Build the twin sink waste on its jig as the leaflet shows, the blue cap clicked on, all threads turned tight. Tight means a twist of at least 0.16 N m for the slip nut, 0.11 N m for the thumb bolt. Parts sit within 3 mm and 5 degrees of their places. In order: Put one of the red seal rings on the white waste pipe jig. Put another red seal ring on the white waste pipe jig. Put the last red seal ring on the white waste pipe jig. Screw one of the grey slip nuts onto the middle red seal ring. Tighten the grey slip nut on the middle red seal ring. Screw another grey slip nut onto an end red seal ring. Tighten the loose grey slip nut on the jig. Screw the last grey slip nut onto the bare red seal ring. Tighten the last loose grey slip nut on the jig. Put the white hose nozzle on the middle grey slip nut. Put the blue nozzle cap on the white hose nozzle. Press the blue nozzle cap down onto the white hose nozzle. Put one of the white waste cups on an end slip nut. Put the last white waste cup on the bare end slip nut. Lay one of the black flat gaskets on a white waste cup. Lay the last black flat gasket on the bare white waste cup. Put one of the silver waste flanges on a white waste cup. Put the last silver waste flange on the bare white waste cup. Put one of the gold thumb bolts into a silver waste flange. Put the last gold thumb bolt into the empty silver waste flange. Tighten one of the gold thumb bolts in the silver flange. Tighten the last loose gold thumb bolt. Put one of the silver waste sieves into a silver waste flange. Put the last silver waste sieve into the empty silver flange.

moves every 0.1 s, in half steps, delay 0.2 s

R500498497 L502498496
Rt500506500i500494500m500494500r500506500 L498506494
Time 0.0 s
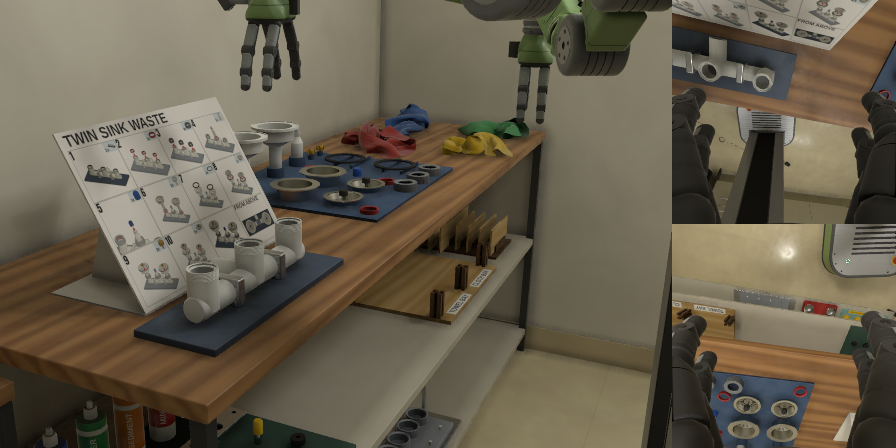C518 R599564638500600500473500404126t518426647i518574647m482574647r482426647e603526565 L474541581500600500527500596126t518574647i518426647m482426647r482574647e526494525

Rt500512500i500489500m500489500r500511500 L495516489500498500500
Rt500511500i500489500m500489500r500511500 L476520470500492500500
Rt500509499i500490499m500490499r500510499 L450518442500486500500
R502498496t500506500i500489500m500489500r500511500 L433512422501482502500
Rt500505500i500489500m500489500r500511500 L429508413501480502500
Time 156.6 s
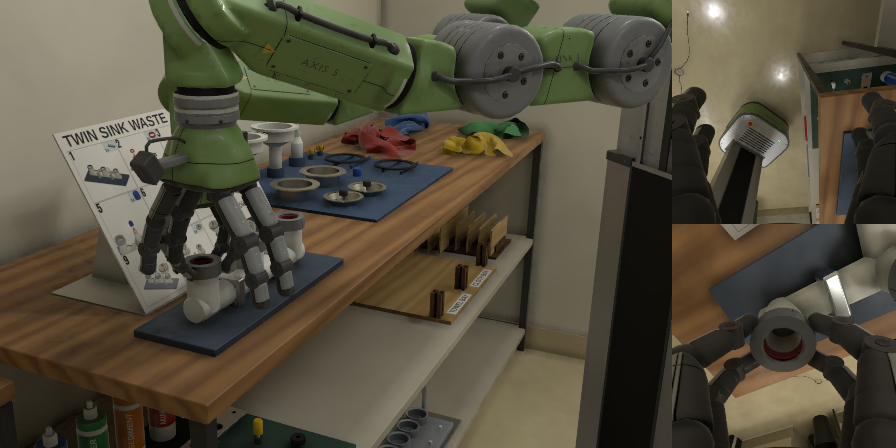C518 R454598510500600500589500545041t519471646i518528646m482527646r482472646e521538549 L471570429500600500418500557126t518574647i518426647m482426647r482574647e541523460

R500496506501610502500
R500496506500610500500
R500498506500610500500
R501496508500610500500
R502496508500610500500
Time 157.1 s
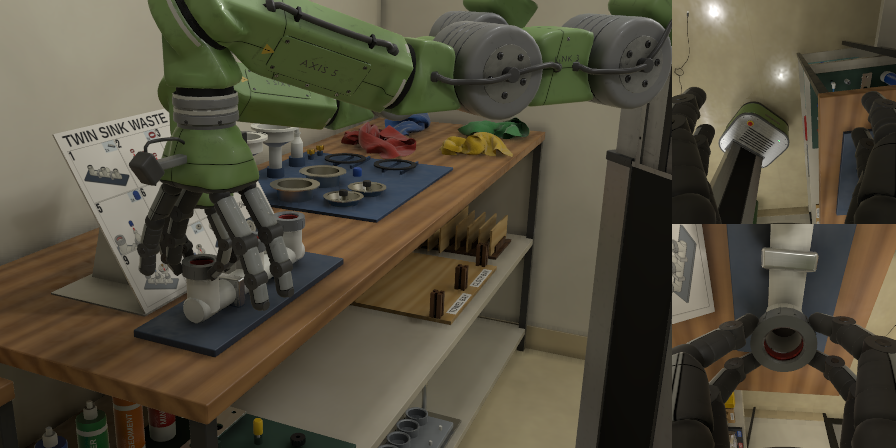C518 R453598510500600500585500447041t519472646i518528646m482527646r482473646e521540549 L471570429500600500418500557126t518574647i518426647m482426647r482574647e541523460

R502498506500612500500
R502496506500612500500
R502496506500610500500i501484496m501483495r501513496
R502498506500610500500
R502496506500610500500
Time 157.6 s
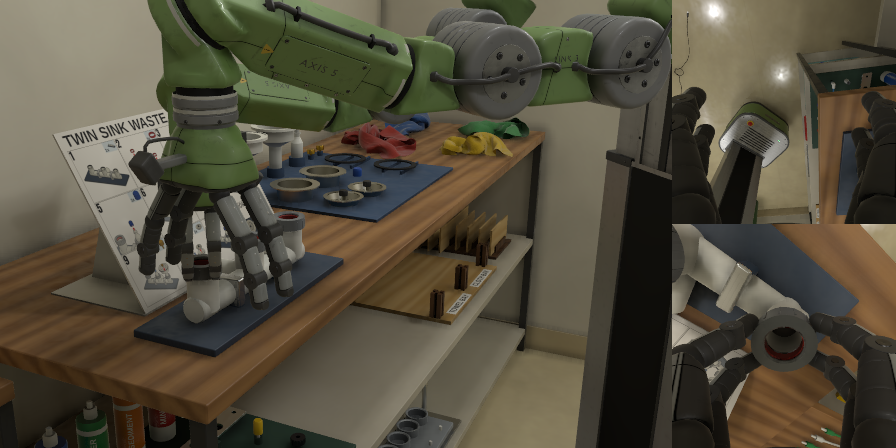C518 R453598510500600500499500400041t519472646i518529646m482527646r482473646e520541549 L471570429500600500418500557126t518574647i518426647m482426647r482574647e541523460

R502496506500610500500
R502496506500610500500
R501496504500606500500
R501496504500586500500i501483496m501484496r501513497
R501496504501562502500t499508497i501488497m501488497r501510497
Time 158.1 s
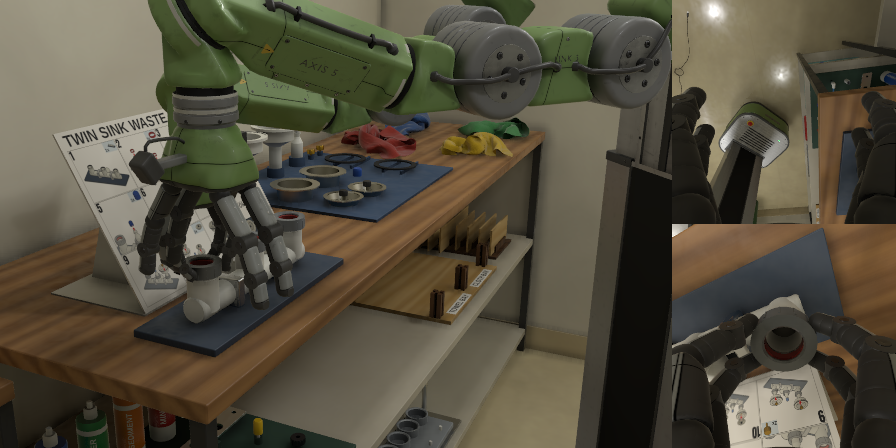C518 R453598510500600500414500448041t519472646i518529646m482527646r482473646e520542549 L471570429500600500418500557126t518574647i518426647m482426647r482574647e541523460

R501496504501536502500t500503499i500496499m500496499r500504499
Rt500501500i500501500m500501500r500501500
R503496503500498500500t500499500i500502500m500502500r500499500
R503498503500484500500t500499500i500503500m500502500
R503498503500458500500t500498500i500503500m500503500r500499500
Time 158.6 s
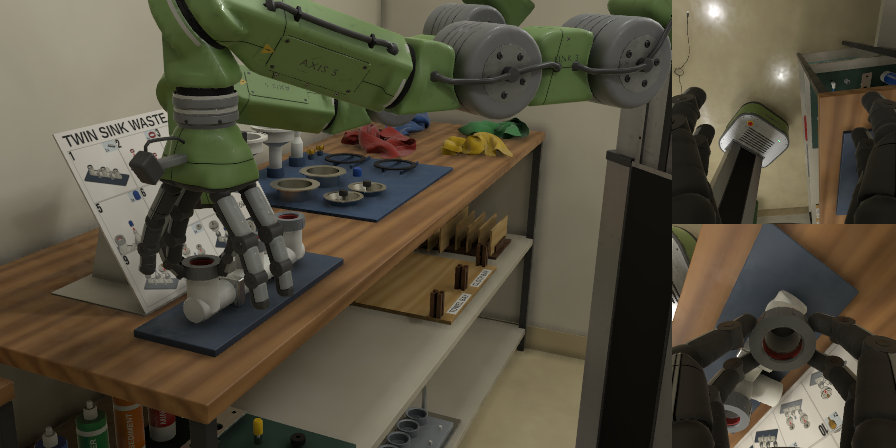C518 R453598510500600500401500486044t519470647i518529646m482528646r482471646e520542549 L471570429500600500418500557126t518574647i518426647m482426647r482574647e541523460

R503498503500434500500t500496500i500505500m500506500r500495500
R503498503500412500500t500495500m500506500
R503498503500398500500t500497500r500495500
R503498503500394500500
R503500503499392498500
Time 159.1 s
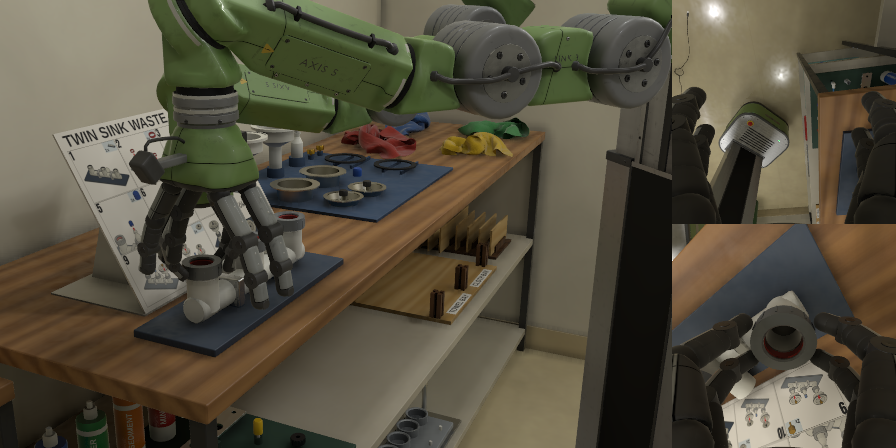C518 R453598510500600500424500435054t519465647i518534646m482534646r482467646e520542549 L471570429500600500418500557126t518574647i518426647m482426647r482574647e541523460

R503498501499392498500
R503498501500392500500
R503498503500392500500
R503498503500392500500
R503496503500394500500
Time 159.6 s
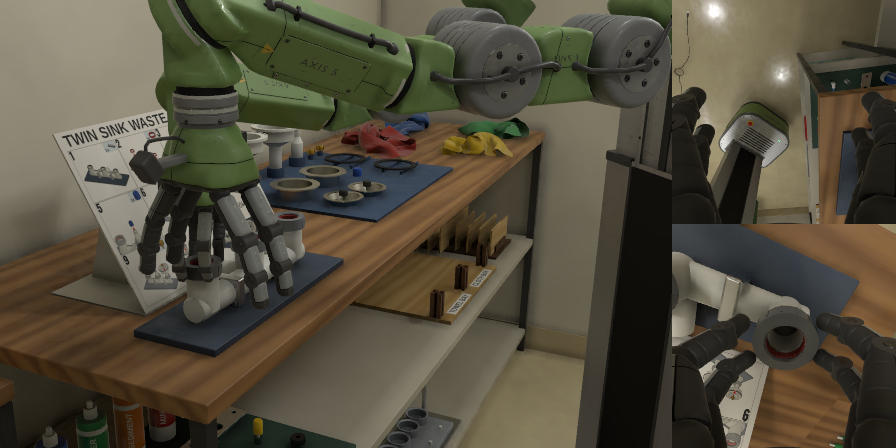C518 R453598510500600500505500400055t519464647i518535646m482535646r482465646e520541549 L471570429500600500418500557126t518574647i518426647m482426647r482574647e541523460

R503498503500394500500
R503498501500392500500
R503498501500392500500
R503498503500392500500
R503498503500392500500
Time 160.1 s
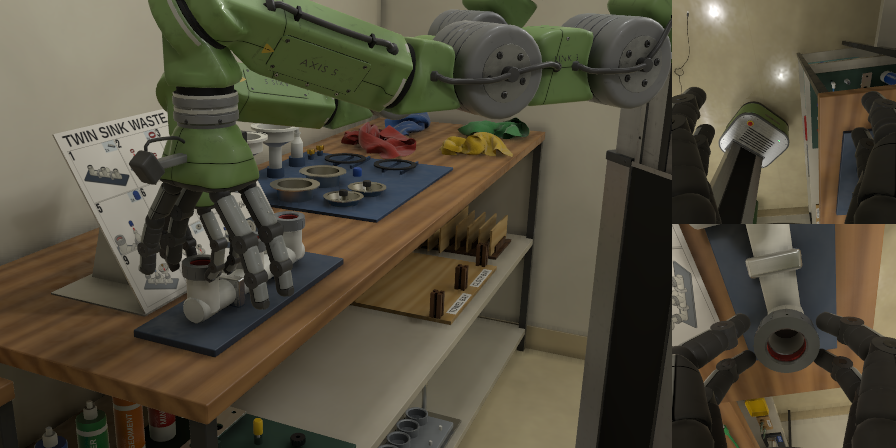C518 R453598510500600500592500460055t519464647i518535646m482535646r482465646e520539549 L471570429500600500418500557126t518574647i518426647m482426647r482574647e541523460

R503498503498392501500
R503498503498392501500
R503498503500392500500
R503498501500392500500
R503498501500394500500
